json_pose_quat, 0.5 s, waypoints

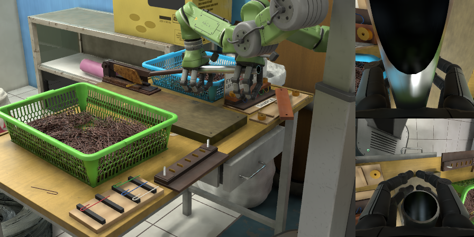R 192 147 119, -24 28 -93, -29 89 35, 4, tips 19 -9 146, 18 10 146, -18 10 147, -18 -10 147. L 384 191 79, -11 -9 -99, -35 94 -4, 15, tips 18 15 131, 18 -16 131, -18 -16 131, -18 16 131. Base. Camera -819 983 621, 79 -46 -41, -51 -86 -1
{"right": {"position": [0.192, 0.147, 0.119], "rotation": [0.096, 0.165, -0.968, -0.162], "gripper": 0.004, "thumb": [0.019, -0.009, 0.146], "index": [0.018, 0.010, 0.146], "middle": [-0.018, 0.010, 0.147], "ring": [-0.018, -0.010, 0.147]}, "left": {"position": [0.384, 0.191, 0.079], "rotation": [0.063, 0.177, -0.982, 0.033], "gripper": 0.015, "thumb": [0.018, 0.015, 0.131], "index": [0.018, -0.016, 0.131], "middle": [-0.018, -0.016, 0.131], "ring": [-0.018, 0.016, 0.131]}, "base": [0.000, 0.000, 0.000]}

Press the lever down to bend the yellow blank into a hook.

{"right": {"position": [0.188, 0.147, 0.088], "rotation": [0.090, 0.165, -0.969, -0.159], "middle": [-0.018, 0.009, 0.146]}, "left": {"position": [0.381, 0.190, 0.055], "rotation": [0.056, 0.180, -0.982, 0.028], "gripper": 0.006, "thumb": [0.018, 0.013, 0.130], "index": [0.018, -0.011, 0.130], "middle": [-0.018, -0.011, 0.130], "ring": [-0.018, 0.011, 0.130]}}
